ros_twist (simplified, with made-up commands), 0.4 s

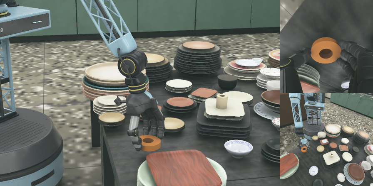R 845 -2 63, 17 6 -98, -5 100 5, 83, tips 0 -55 176, 30 40 177, 0 52 178, -30 44 178. Camera 1668 -1255 779, -53 78 -34, 83 56 0

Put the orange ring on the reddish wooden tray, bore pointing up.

twist: {linear: {x: 0.098, y: -0.077, z: 0.163}, angular: {x: -0.02, y: 0.00, z: -0.14}}
gripper: {position: 0.068}
thumb: {thumb_x: 0.000, thumb_y: -0.003, thumb_z: 0.002}
index: {index_x: 0.000, index_y: 0.004, index_z: 0.002}
middle: {middle_x: 0.000, middle_y: 0.000, middle_z: 0.000}
ring: {ring_x: 0.000, ring_y: 0.000, ring_z: 0.000}
